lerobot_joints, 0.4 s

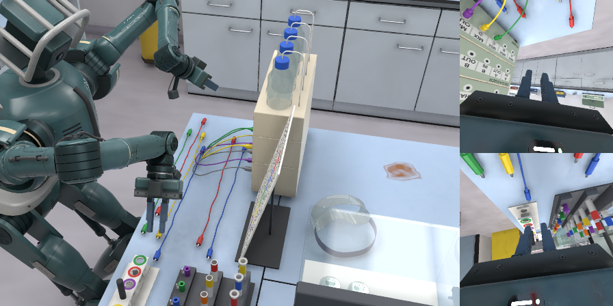R joints 121 22 -124 114 -83 102 -14, 399 -217 102, 9 -68 -73, 100 9 3, 19. L joints 132 52 -115 132 -103 107 -58, 406 301 199, 44 56 -70, -79 62 0, 19. Torso joints 281. Base. Camera 770 -1015 1048, -17 75 -64, 97 23 0
{"right_j1.pos": 120.6, "right_j2.pos": 22.2, "right_j3.pos": -124.3, "right_j4.pos": 114.4, "right_j5.pos": -83.5, "right_j6.pos": 101.8, "right_j7.pos": -14.0, "right_grip.pos": 17, "left_j1.pos": 131.7, "left_j2.pos": 52.1, "left_j3.pos": -115.3, "left_j4.pos": 132.4, "left_j5.pos": -103.3, "left_j6.pos": 106.7, "left_j7.pos": -58.2, "left_grip.pos": 17, "t1.pos": 280.8, "forward.pos": 0.0, "left.pos": 0.0, "turn_left.pos": 0.0}

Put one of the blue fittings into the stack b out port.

{"right_j1.pos": 113.7, "right_j2.pos": 18.4, "right_j3.pos": -128.2, "right_j4.pos": 109.0, "right_j5.pos": -83.2, "right_j6.pos": 99.6, "right_j7.pos": -8.8, "right_grip.pos": 17, "left_j1.pos": 131.7, "left_j2.pos": 52.1, "left_j3.pos": -115.3, "left_j4.pos": 132.3, "left_j5.pos": -103.3, "left_j6.pos": 106.7, "left_j7.pos": -58.3, "left_grip.pos": 17, "t1.pos": 280.5, "forward.pos": 0.2, "left.pos": 0.0, "turn_left.pos": 0.0}
